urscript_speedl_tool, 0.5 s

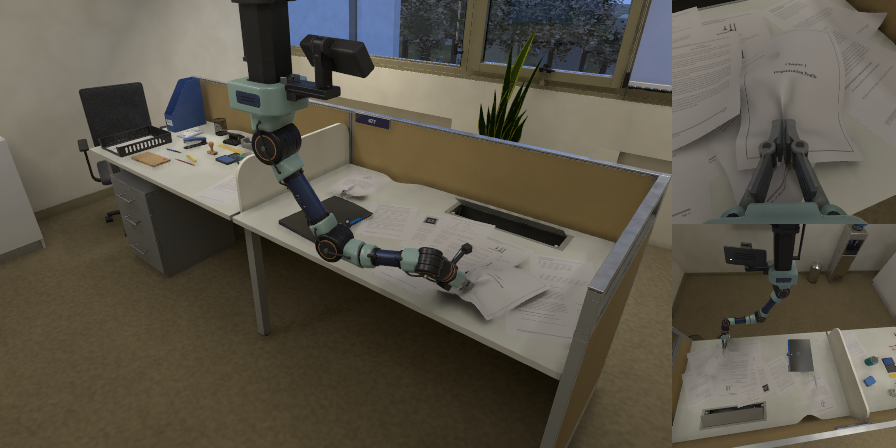R 397 887 1181, 65 64 40, 52 0 -85, 2. Base. Camera 1703, -1 49 87, 100 2 0

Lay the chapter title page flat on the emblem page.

speedl(in_tool([-0.043, 0.000, 0.037, 0.01, 0.00, 0.01]), a=5)
rq_move(241)
set_base([0.000, 0.000, 0.000])
